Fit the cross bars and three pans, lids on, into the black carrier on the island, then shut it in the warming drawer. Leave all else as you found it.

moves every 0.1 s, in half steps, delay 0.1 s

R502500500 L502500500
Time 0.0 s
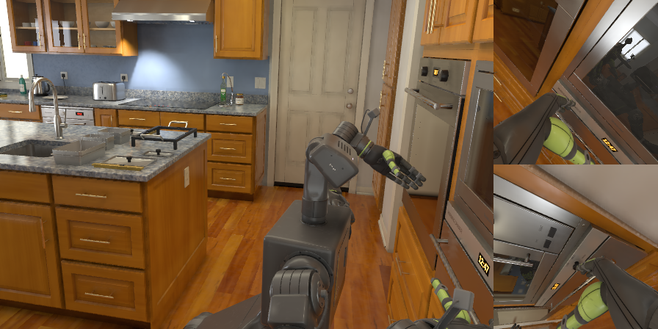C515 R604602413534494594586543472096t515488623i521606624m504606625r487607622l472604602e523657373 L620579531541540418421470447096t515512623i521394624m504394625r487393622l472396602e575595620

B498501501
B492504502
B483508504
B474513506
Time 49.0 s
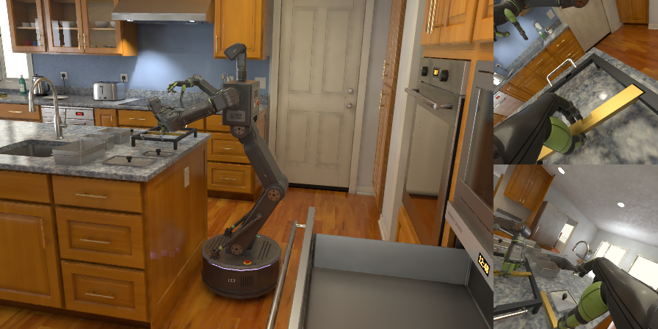C515 R378574970465580451433442453094t515492624i523602626m506601627r490540581l478540581e470586985 L376624887501600500481500402020t515473625i524439625m506439625r490457556l478458551e406591801

hold
hold
R487514483504510494500t500511501i500488500m500488499r500500499l500500498 Lt501495499i500502500m500503499
R469532469509520486500 Lt499500500i500501500m500501500
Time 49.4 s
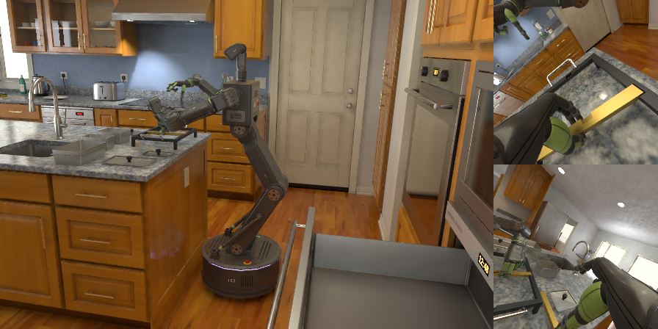C515 R378574970465580451432443454096t515488623i524604625m506606626r490540567l479539560e470586985 L376624887501600500481500402020t515473625i524439625m506439625r490457556l478458551e406591801

R458544456511526482500t500514501i500489500m500489500 Lt500502500i500498500m500498500
R450550452513530481500t500512500i500490500m500487500 Lt500504500i500495500m500496500
R446556448513532479500t500512500i500487500m500488500 L500496498t500507500i500490500m500490500r500501502l500501501
R444556446513534477500t500513500m500488500 L502494498t500505499r500502506l501503503
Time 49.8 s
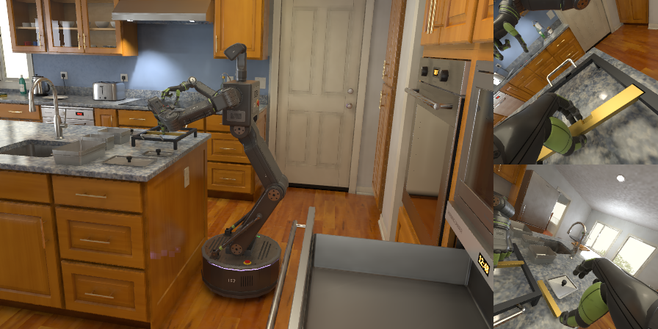C515 R368585962469589465417457465068t515505625i524588626m506589625r490540566l478539560e469588983 L376624887501600500481500402026t515477625i524435626m506436625r490457556l478458551e406591801

R442558446515534477500t500512500i500489500m500488500 L502482498t500501500r500501505l500501504
R442556446515534479500t500510500i500495500m500490500 L502468496r500501503l501502504
R444558448515536477500t500502500i500495500m500495500 L502452494502498500500t500498500r500501505l501501505
R444562450515536477500t500502500i500497500m500497500 L498442488504496500500r500501505l501501504
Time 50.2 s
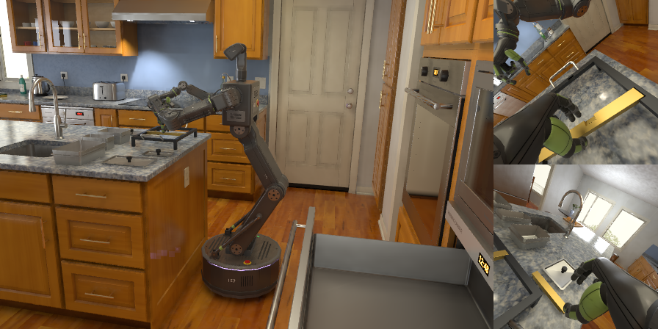C515 R355599952479596481404476485041t515519625i524576625m506575625r490540566l478539560e459588978 L376620887501600500481500402036t515479625i524428626m506428625r490459561l478460555e405589801

R446564450515534477500t500502500 L488432455512488498500l500500503
R450566452515534477500t501513498i499493499m500493499r500501498l501501498 L477428421520480497500e509486422
R458568458515534479500t500505499i500497499m500498499r500500499l501500500 L468436399522478497500l500500501
R469566467513528481500t500499500i500501500m500501500r500501500 L466442393524478497500
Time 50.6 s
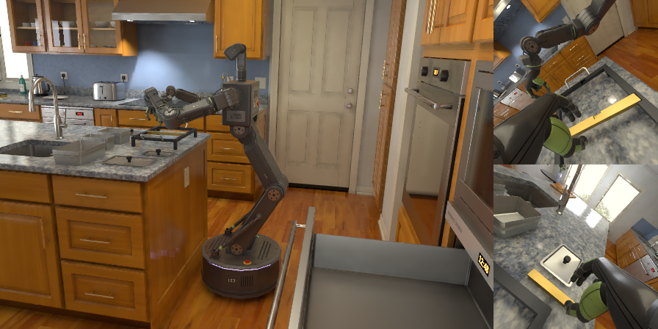C515 R343614942493600495401494509030t515525624i523570625m506571625r490540565l479539559e444588965 L372606876502599511492511401035t515478625i524428626m506428625r490460565l478461559e405585791

R485550483508516488500r500500501l500500501 L468448395524476497500
R498528496 L468450395522476497500
R504512504500502500500 L466450397522476499500
L466452397522478499500
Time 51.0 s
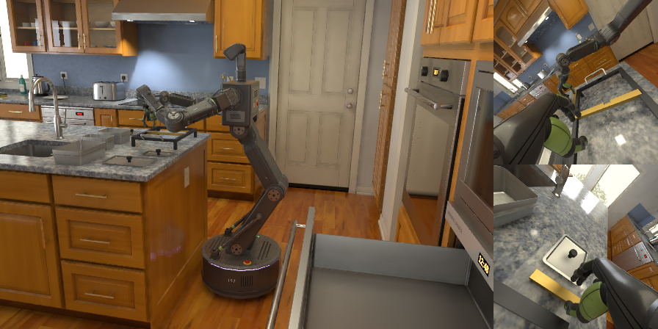C515 R340623939500600500402500519036t515521624i523573625m506573625r490540566l479539559e437588955 L363594853500596528510528405035t515478625i524428626m506428625r490460566l479461559e412585773

R504498500 L466454395522478497500
L464454392524476497500
L464454392522476497500e530486459
L466456395522478497500e525484465
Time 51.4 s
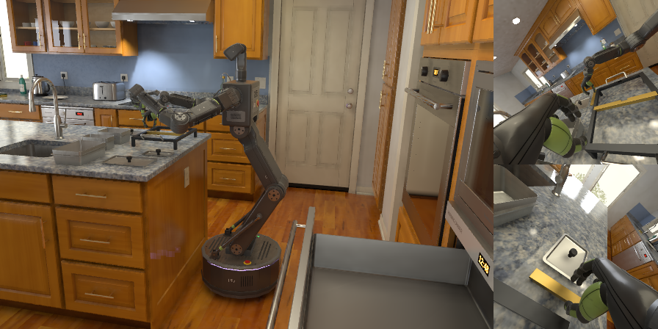C515 R340623939500600500402500519037t515521624i523573625m506573625r490540566l479539559e437589955 L354584830495589545528544414035t515478625i524428626m506428625r490460566l479461559e421585760

L468456401522478499500
L472460411520480499500
L479466431514484499500
L486478453510488498500
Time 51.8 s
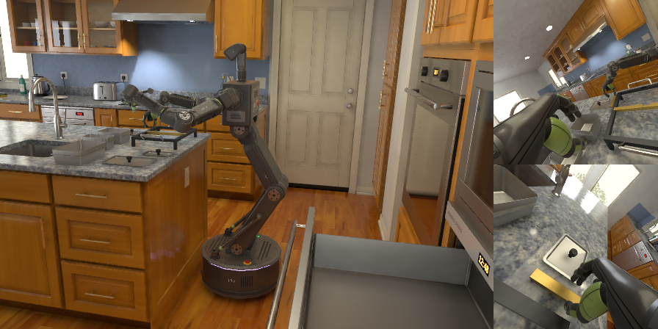C515 R340623939500600500402500519037t515521624i523573625m506573625r490540566l479539559e437589955 L347575809489582557541556428035t515478625i524428626m506428625r490460566l479461559e426582753

L495486478
hold
hold
hold
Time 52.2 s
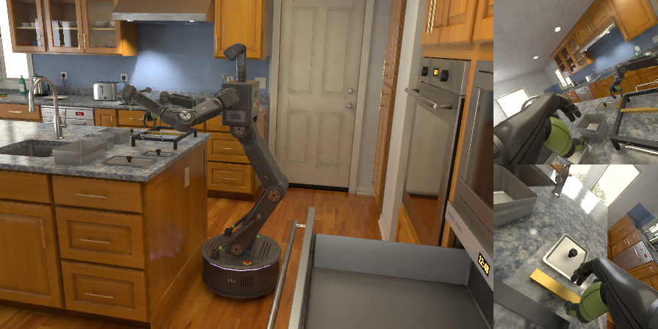C515 R340623939500600500402500519037t515521624i523573625m506573625r490540566l479539559e437589955 L345573805487580559544558431035t515478625i524428626m506428625r490460566l479461559e426581753

L502498502
hold
R504498504
R504500506
hold
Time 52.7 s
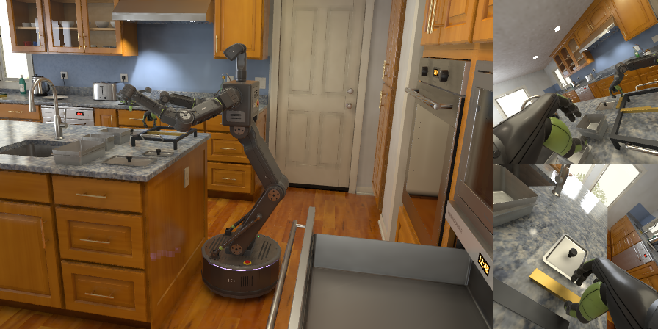C515 R340623940500600500402500519037t515521624i523573625m506573625r490540566l479539559e437589956 L345574805487580559544558431035t515478625i524428626m506428625r490460566l479461559e426581753

hold
hold
R500512498t500503500i500499500m500499500
R498528496500500502500t501511498i500495499m500496499r500500498l500500499
R498534496t500505500i500498500m500498500r499500500l501500500
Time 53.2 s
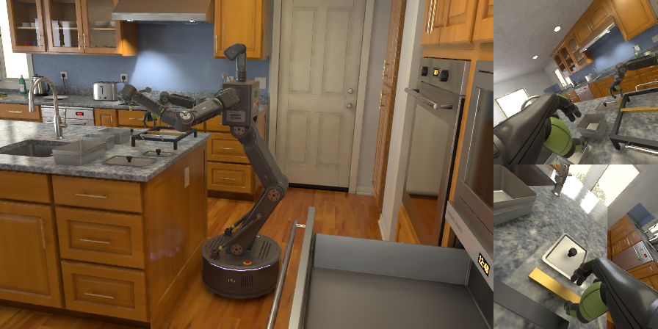C515 R340625940500600500402500519036t515521624i523573625m506573625r490540566l479539559e437589955 L345573805487580559544558431035t515478625i524428626m506428625r490460566l479461559e426581753

R500530498t501512498i500494499m500494499r500500498l500500498
R502524500t499495501i500501501m500500501r500500501l500500501
R504520502
R502516502t499492501
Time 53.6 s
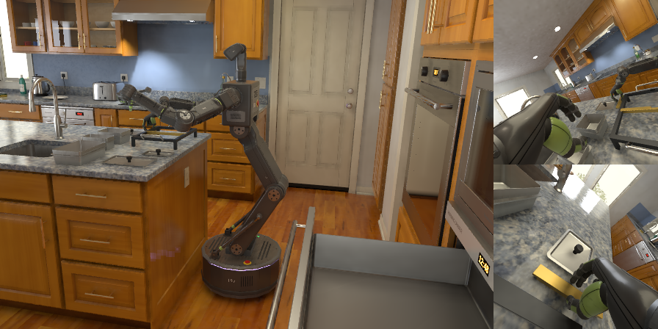C515 R340632939500600500402500519022t516531623i523568625m506568624r490540565l479539558e438592954 L345574805487580559544558431035t515478625i524428626m506428625r490460566l479461559e426581753

R502512502i500501500
Rt500499500
hold
R504504502
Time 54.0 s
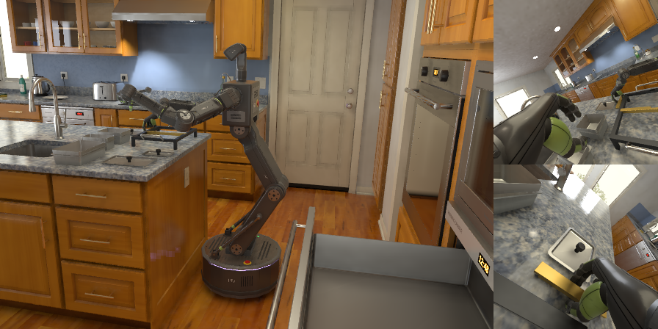C515 R339634939499600500402499519031t515524624i523570625m506570625r490540566l479539560e438593953 L345573805487580559544558431035t515478625i524428626m506428625r490460566l479461559e426581753

Rt501499500
Rt501504500i500495500m500495500
hold
Ri500495500m500495500
Rt500505500i500494500
Ri500494500m500501500
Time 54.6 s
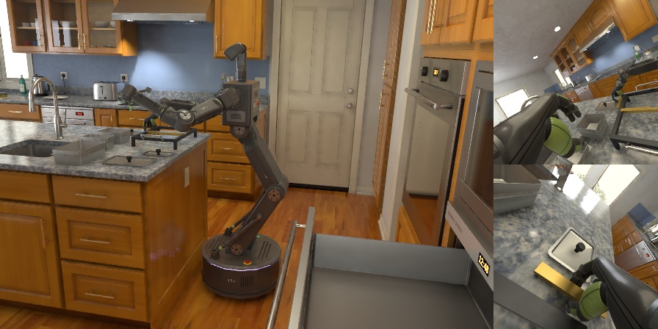C515 R340634939500600500402500519026t515524624i523566626m506566625r490540566l479539560e438593953 L345573805487580559544558431035t515478625i524428626m506428625r490460566l479461559e426581753

Rt500505500i500494500m500501500
Rt500506500i500493500
Rt501505499i500497499m500497499
Rt501510498i499496498m500495499r500500497l500500498
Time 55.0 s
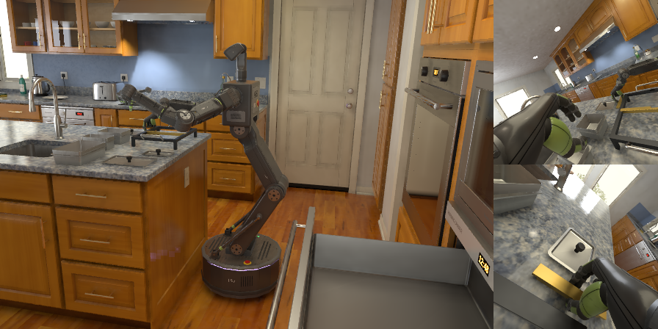C515 R339634939499600500402499519023t515526625i524562626m506566625r490540566l479539560e438593953 L345573805487580559544558431035t515478625i524428626m506428625r490460566l479461559e426581753

Rt501511497i499496498l501500497
Rt501511497i499494498m500496499r500500497
R504500502r500500497l501501497
R502496502r500500497
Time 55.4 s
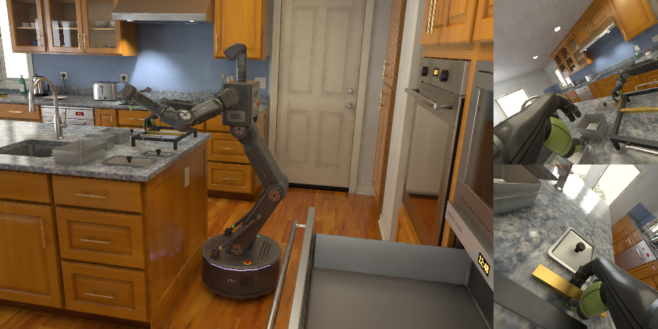C515 R340634939500600500402500519020t515527625i524562626m506563625r490540563l479539557e438593953 L345573805487580559544558431035t515478625i524428626m506428625r490460566l479461559e426581753

R502494502
R504490500r500500497l500500498
R504476500
R504460500498500502500
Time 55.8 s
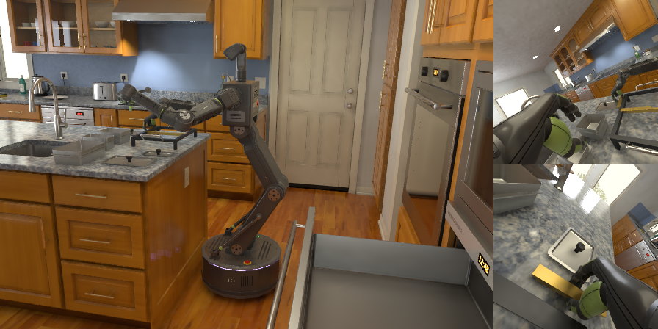C515 R340633939500600500402500519019t515528624i524562626m506563625r490540560l479540555e438593953 L345574805487580559544558431035t515478625i524428626m506428625r490460566l479461559e426581753

R510436496496496504500m500496499r500501498l500501498
R522416491494490506500e507478528
R539414480494488508500e517484535
R555424468494490508500t502510498r499501499l500501498e523494535
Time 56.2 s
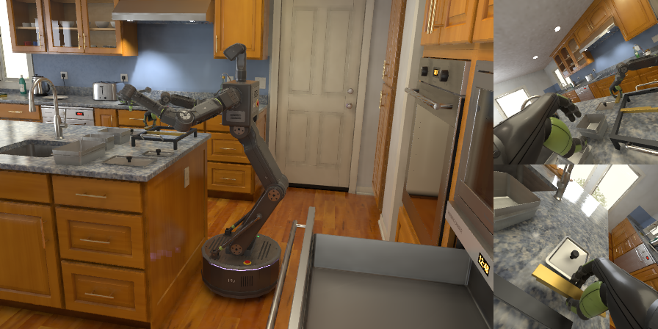C515 R341621938497600498401498516019t515528624i524562626m507563625r490541558l479541552e439590957 L345574805487580559544558431035t515478625i524428626m506428625r490460566l479461559e426581753

R568438457496492506500
R576450453498494506500
R582462449500498504500r500501499
R586474450502500504500
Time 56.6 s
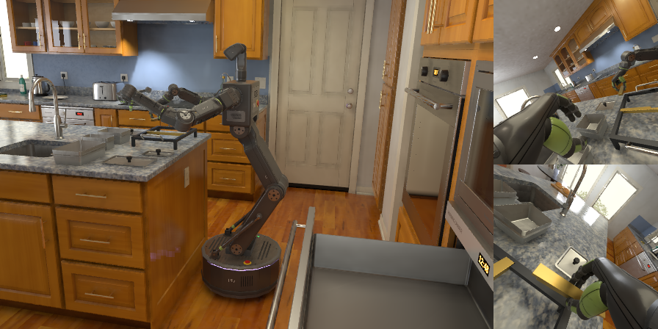C515 R355607929491599495401492510019t515527624i524562626m507563625r490542557l478542551e445590965 L345573805487580559544558431035t515478625i524428626m506428625r490460566l479461559e426581753

R588484448506502502500
R588494448508506502500
R586508448508508502500
R584526451510510500500
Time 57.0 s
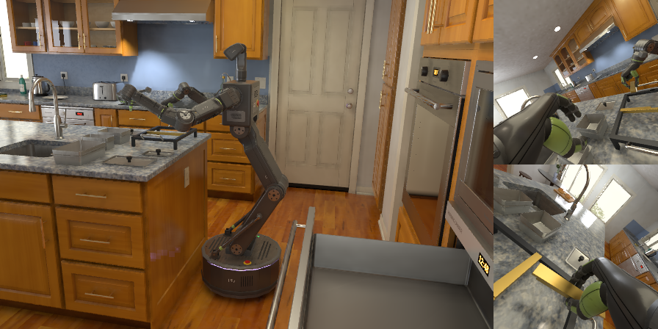C515 R373603917488599499401488512019t515527625i524562626m507563625r490542556l478542550e449593967 L345573805487580559544558431035t515478625i524428626m506428625r490460566l479461559e426581753

R566546463510512498500
R545560474510512498500
R523550487e506518490
R508530496502502500500
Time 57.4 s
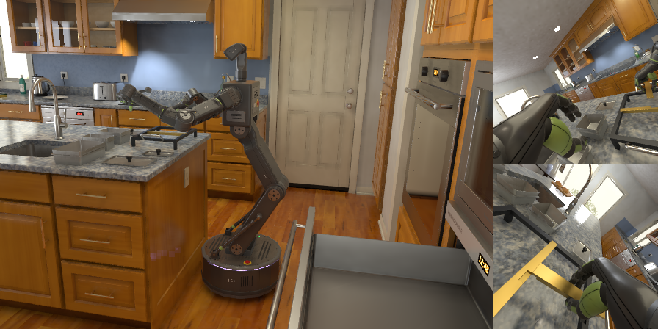C515 R387613909488599508403487519019t515527625i524562626m507563625r490542556l478542550e450600963 L345573805487580559544558431035t515478625i524428626m506428625r490460566l479461559e426581753

hold
R504502502
hold
hold
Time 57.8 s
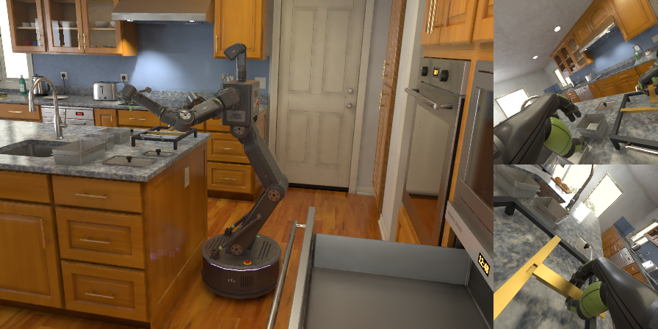C515 R388617909488599509403486520019t515527625i524562626m507563625r490542556l478542550e451601963 L345574805487580559544558431035t515478625i524428626m506428625r490460566l479461559e426581753

hold
R496494496504502504500
R490494492508504508500
R494500494
R500508498504500502500
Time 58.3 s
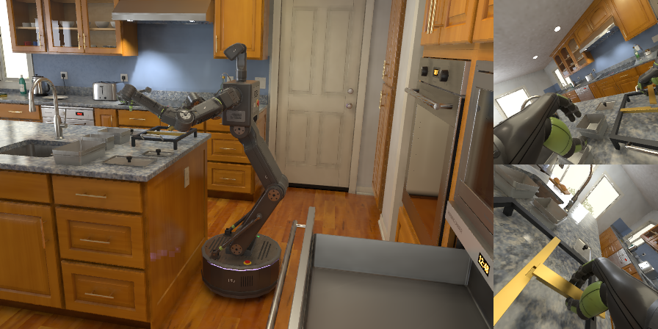C515 R386616908485598512404483520019t515527625i524562626m507563625r490542556l478542550e449601962 L345573805487580559544558431035t515478625i524428626m506428625r490460566l479461559e426581753

R504514502502500502500
R504514502
R502508496
R500504492496500500500
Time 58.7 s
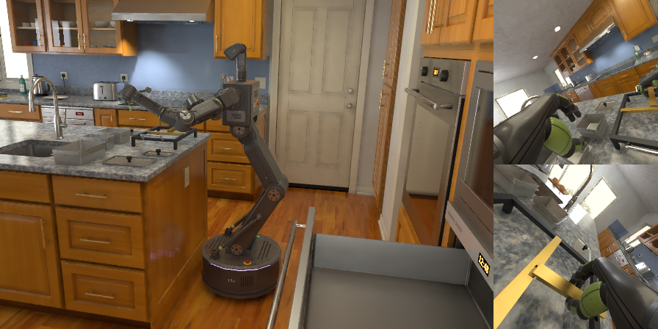C515 R386619907484598513404482520019t515527625i524562626m507563625r490542556l478542550e450602961 L345573805487580559544558431035t515478625i524428626m506428625r490460566l479461559e426581753

R500504494490500502500
R502506502488500504500
R510504502492500502500
R514504501496500498500
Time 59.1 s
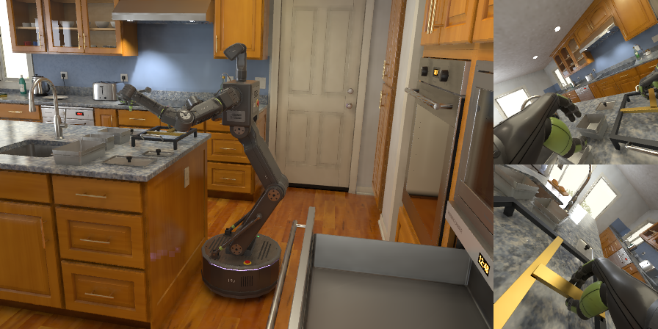C515 R386621906483598508404482522019t515527625i524562626m507563625r490542556l478542550e452604962 L345574805487580559544558431035t515478625i524428626m506428625r490460566l479461559e426581753

R506506502497500486500
R496510504495500474500m499495498r500501500
R496506504495500480500
R500500504
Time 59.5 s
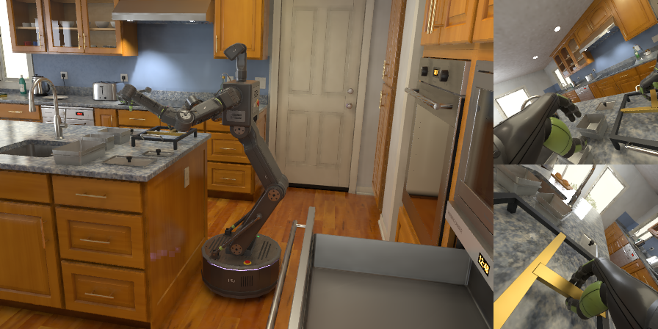C515 R387623906493600504403492522019t515528624i524562626m507563625r490542556l478542550e451604961 L345573805487580559544558431035t515478625i524428626m506428625r490460566l479461559e426581753

hold
hold
Li499499500
Lt500508501i499490502m500495501r500501505l501500501
Lt500520502i499478502m500483502r499498527l501502514
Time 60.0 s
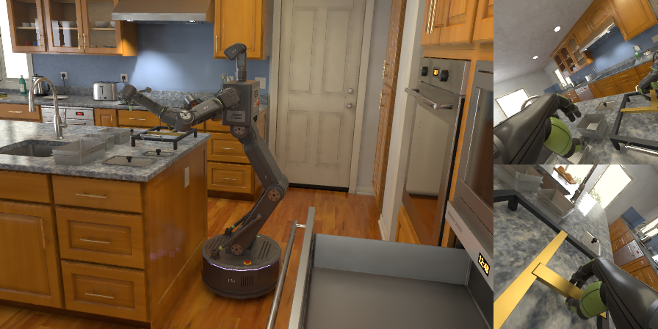C515 R386623906496600503403496522019t515528625i524562626m506563625r490543556l478542550e451603961 L345573805487580559544558431035t515478625i524428626m506428625r490460566l479461559e426581753

Lt500529500i498474500m499476502r496472551l499490538
Lt500526497i498477497m498476500r497442550l495458547
Li498487496m498480497r498441529l492433528
Lm499488498r500457506l491444506
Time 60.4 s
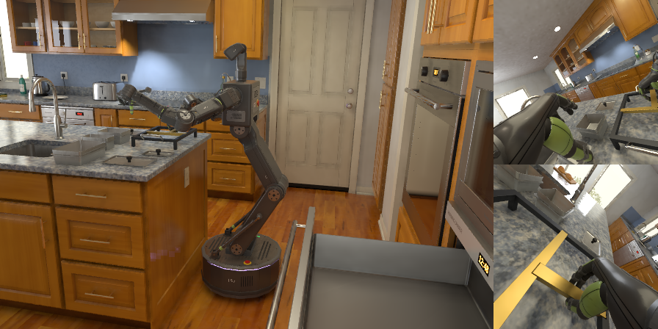C515 R386623906496600503403496522019t515528625i524562626m506563625r490543556l478542550e451603961 L345574805487580559544558431086t515505625i522401626m505405628r487437616l478453597e426581753

Lr501483498l498474494
Lr500492499l500492496
Rt501505499i499497499m500498499 L499504516498494500500t500489501i500509500m500512500r500510499l502510505
Rt501500500i500499500m500499500 L492518544496482500500l500511505
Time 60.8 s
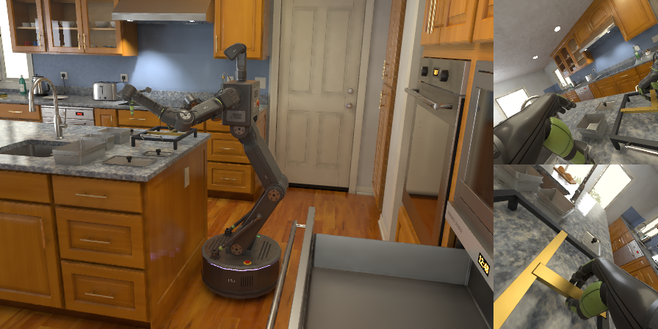C515 R386623906496600503403496522019t515528625i524562626m506563625r490543556l478542550e451603961 L345573805487580559544558431096t515512623i521399626m504393626r487395622l472400605e426581753

Rt500498500i500502500m500502500 L485532569492472500500t500485501r500511500l500510504
R502498502t500496500i500505500m500504500 L482538585492466500500t500488500i500508499m500511500r500512500l500512501
Rt500493500i500511500m500509500r500499502l500499501 L480542593490462500500t500488500i500510500m500511500r500512500l500512500
Ri500509500m500507500r500500504l501498505 L478546595490460500500t500488500i500511500m500512500r500511500l500512500
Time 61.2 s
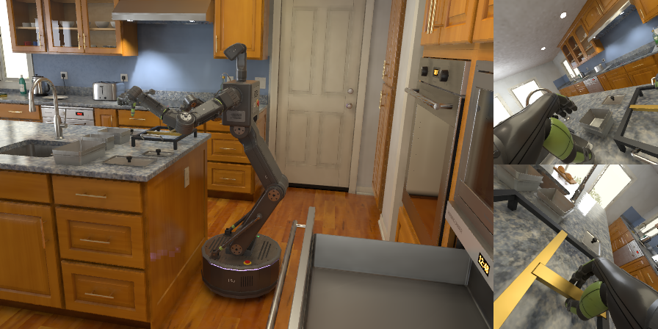C515 R386623907496600503403496522024t515525625i524564626m506565625r490543556l478542550e451603961 L341580817477583551556554438073t515496625i521409626m504407626r487409622l472413609e428584752

R502490500t500498500i500505500r500499505l500499504 L478542595492460502500t500489500i500511500m500512500r500512500l500512500e473506529
R502480500t500501500r500499503l501498504 L478542595492462502500t500490500i500511500m500512500r500512500l500512500e462516546
R502468500r500497504l500499504 L478540595490462502500t500491500i500512500m500513500r500512500l500505500
R502458502l501499504 L476544599490460500500t500491500i500513500m500513500r500511500l500505500
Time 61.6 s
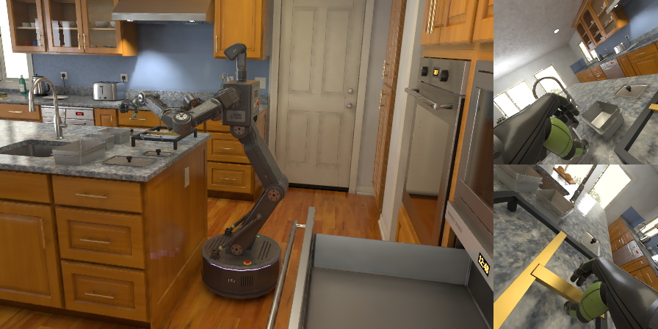C515 R386621906496600503403496522036t515521625i524572626m506571625r490542561l478540555e450603960 L336590837465586537572550452045t515483625i521423626m504423626r487424622l472429609e423586758

R502444512498494504500i500499500r500498503l500500504e491472514 L474544599490458502500t500490500i500506500m500506500r500505500
R498432540492480512500r500500502l500500502 L474542597490458502500t500496500i500505500m500506500r500504500
R497424570487468519500l500500501 L478536587490462502500t500496500r500502500
R496430588485464521500r500501501 L485528567492472500500t500496499i500505499m500503499
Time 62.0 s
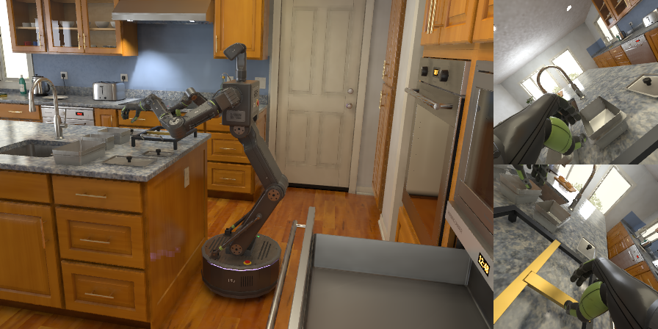C515 R385610910492600501402492516035t515522625i524572626m506572625r490539564l478539559e450597965 L330600857456588519583548472024t515473625i521434626m504434626r487434622l472434609e413595782

R494436596485464523500r500501501 L490518544494480500500t500499500i500501500
R492440596485464523500 L495508520t500499500
R490442596485462523500r500500501
R490444596485462523500 Lt500499500
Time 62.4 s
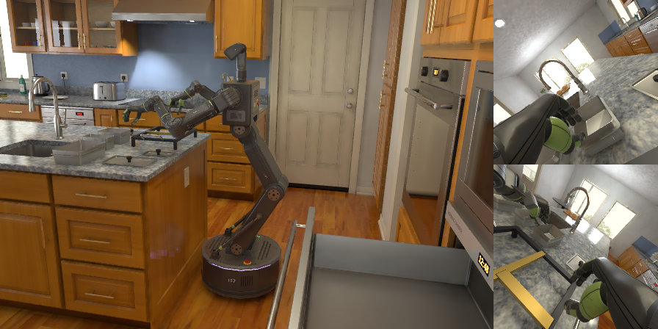C515 R384596930478596486403476490034t515522625i524571626m506572625r490540566l478539559e470591982 L327605868454588509587547483019t515471624i521437626m504437625r487436622l472434609e410598797

R490446598485464523500
R488448598487464521500
R488448598487464521500 L502498498
R488450592487466521500
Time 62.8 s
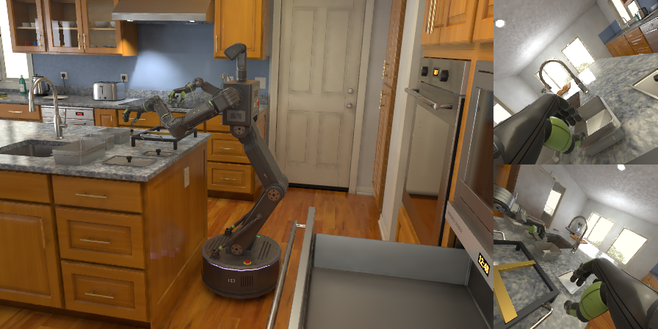C515 R381584951469590469414459469034t515522625i524571626m506572625r490540566l478539560e481585989 L327605868454588509587547483019t515470624i521436626m504437625r487436622l472434609e410598797

R491456578487468521500
R494466556491476516500
R499476536496484510500
R501488516498492504500
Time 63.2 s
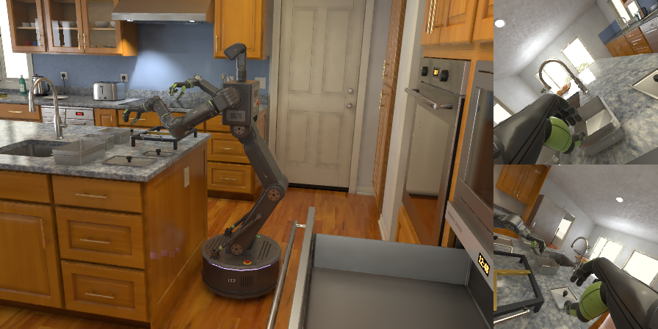C515 R378575968465581453430444455034t515522625i524571626m506572625r490540566l478539560e474585986 L327605868454588509587547483019t515470624i521436626m504437625r487436622l472434609e410598797

hold
hold
hold
hold
hold
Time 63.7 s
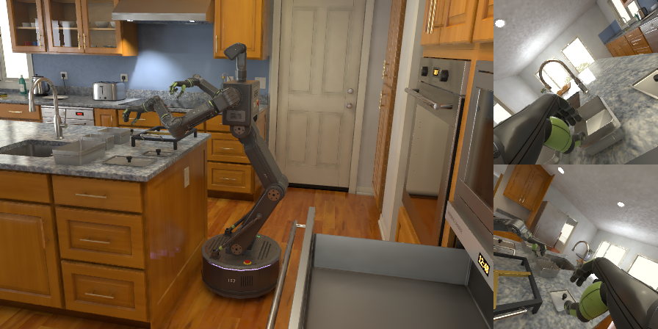C515 R378574971465580451433442454034t515522625i524571626m506572625r490540566l478539560e471584986 L327605868454588509587547483019t515470624i521436626m504437625r487436622l472434609e410598796

R500496494
hold
hold
hold
B502500500
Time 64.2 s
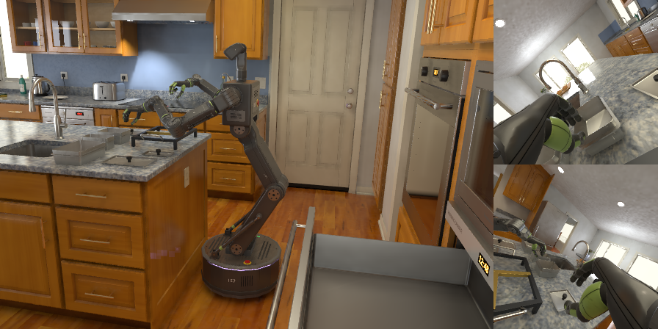C515 R378574970465580451433442454034t515522625i524571626m506572625r490540566l478539560e471584986 L327605868454588509587547483019t515470624i521436626m504437625r487436622l472434609e410598797

B508499501
B517498501
B520497501
R492502500500500500500 B514498501
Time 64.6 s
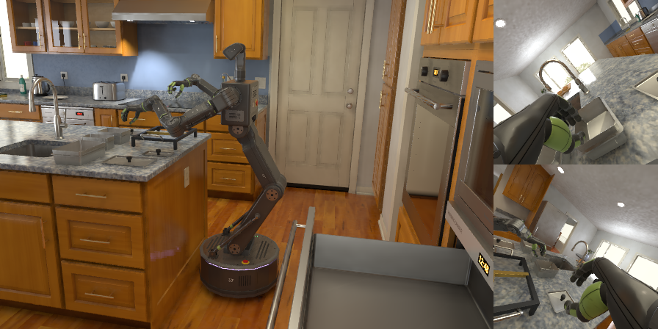C515 R374573971465580451433442453034t515522625i524571626m506572625r490540566l478539560e467584987 L324604868454588509587547483019t515470624i521436626m504437625r487436622l472434609e407598798

hold
R516490493
hold
hold
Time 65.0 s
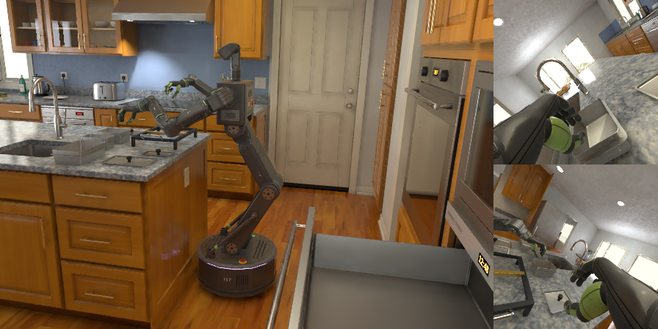C515 R371573972465580451433442453034t515522625i524571626m506572625r490540566l478539560e464584988 L321605869454588509587547483019t515470624i521436626m504437625r487436622l472434609e403598798

hold
hold
hold
hold
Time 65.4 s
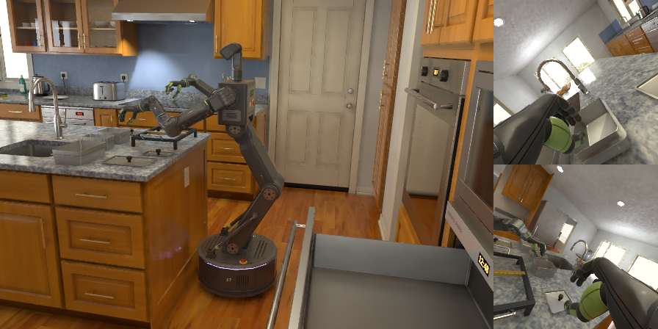C515 R370574972466580451433442453034t515522625i524571626m506572625r490540566l478539560e464584988 L320605869454588508587547483019t515470624i521436626m504437625r487436622l472434609e404598799

hold
L506500496
R502498496 L504520498
L502542500
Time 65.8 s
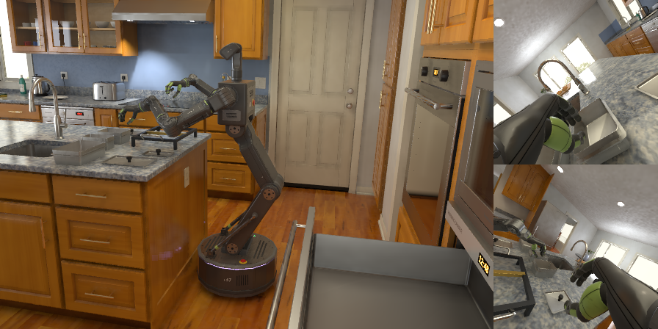C515 R371573972465580451433442453034t515522625i524571626m506572625r490540566l478539560e464584988 L321606869454588508587547483019t515470624i521436626m504437625r487436622l472434609e404598798

L504554500
L506554498
L504544498
L502532498
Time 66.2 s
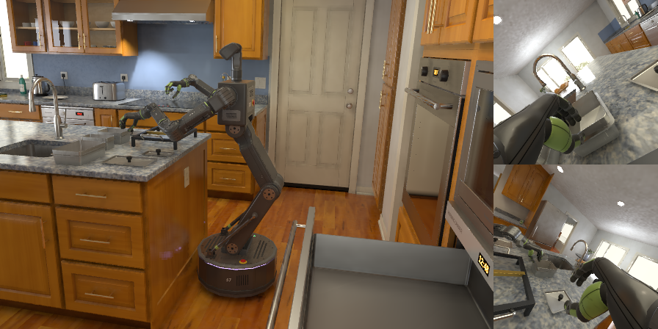C515 R370574972465580451433442453034t515522625i524571626m506572625r490540566l478539560e464585988 L322617870454588508587547483019t515470624i521436626m504437625r487436622l472434609e407603798

L502520498
L502514498
L502506496
hold
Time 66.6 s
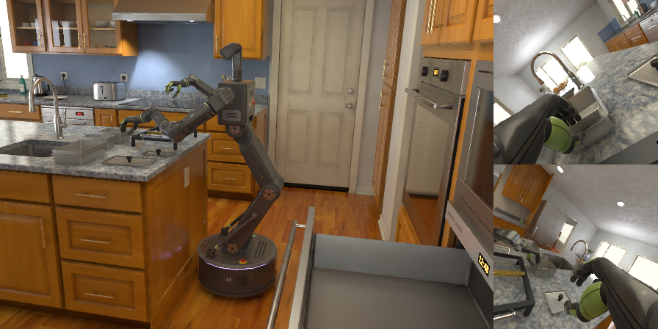C515 R371574972465580451433442453034t515522625i524571626m506572625r490540566l478539560e464585988 L322622870454588508587547483019t515470624i521436626m504437625r487436622l472434609e408605799

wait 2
Lt500495500i500506500m500504501r500506500l500505500
hold
Lt500495500i500507499m500505500r500506500l501506500
Lt500495500i500507500m500506500r500500499l501506500
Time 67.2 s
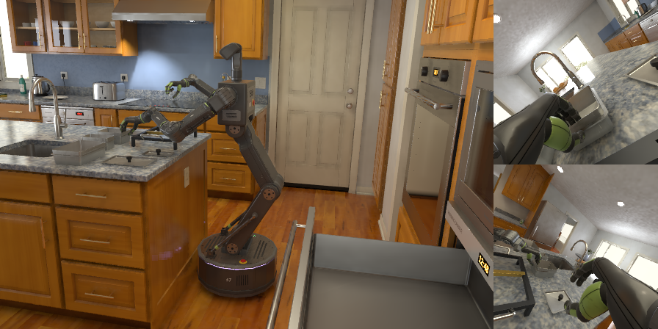C515 R371574972465580451433442453034t515522625i524571626m506572625r490540566l478539560e464585988 L322622870454588508587547483012t515467624i521440626m504439626r487439622l472438609e408605798

Lt500495500i500506500m500506500l500506500
Lt500495500i500501500m500506500l500505500
Lt500495500m500500499l500504500
Lt501485494i499512495m500506496r500501500l500506500
